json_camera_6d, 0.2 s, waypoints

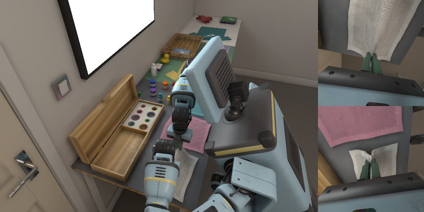R 98 202 1037, 2 77 64, 93 21 -29, 6. L 28 316 903, 2 77 64, 94 21 -28, 5. Base. Camera 899, -2 -77 -64
{"right": {"position": [0.098, 0.202, 1.037], "rotation": [0.358, -0.602, 0.714, 0.933, 0.211, -0.291], "gripper": 0.006}, "left": {"position": [0.028, 0.316, 0.903], "rotation": [0.348, -0.608, 0.713, 0.937, 0.211, -0.277], "gripper": 0.005}, "base": [0.000, 0.000, 0.000]}

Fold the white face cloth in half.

{"right": {"position": [0.106, 0.185, 1.019], "rotation": [0.358, -0.606, 0.710, 0.931, 0.175, -0.320], "gripper": 0.007}, "left": {"position": [0.035, 0.299, 0.884], "rotation": [0.348, -0.609, 0.713, 0.936, 0.181, -0.302], "gripper": 0.007}, "base": [0.000, 0.000, 0.000]}
